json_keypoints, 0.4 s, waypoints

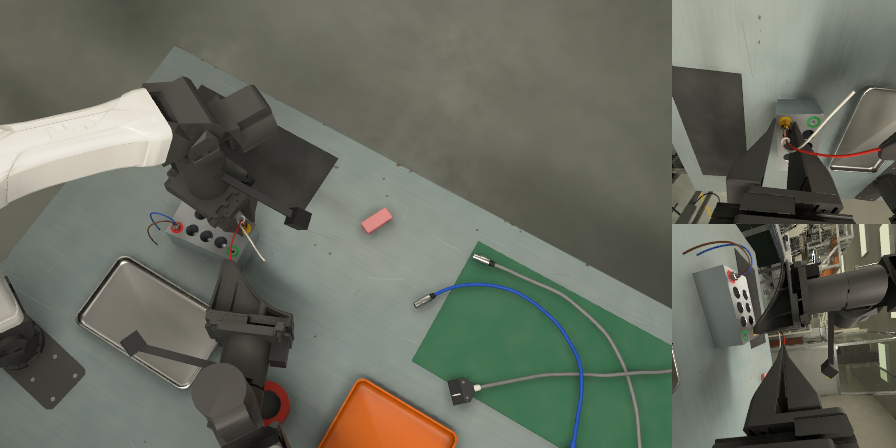R 306 120 116, 83 54 -11, 9 6 99, 0. L 375 161 64, 0 0 -100, -100 -6 0, 22. Camera 198 -151 962, 27 23 -94, 64 -77 0
{"right": {"points": [205.9, 54.9, 128.6, 305.1, 119.1, 105.6, 307.0, 120.3, 125.5]}, "left": {"points": [375.1, 160.5, 183.9, 353.6, 159.5, 64.0, 395.5, 162.2, 63.8]}}

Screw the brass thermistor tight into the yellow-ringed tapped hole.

{"right": {"points": [205.8, 54.8, 128.6, 305.0, 119.0, 105.5, 306.8, 120.2, 125.4]}, "left": {"points": [373.8, 160.8, 183.9, 359.9, 159.9, 64.0, 386.2, 161.5, 63.8]}}
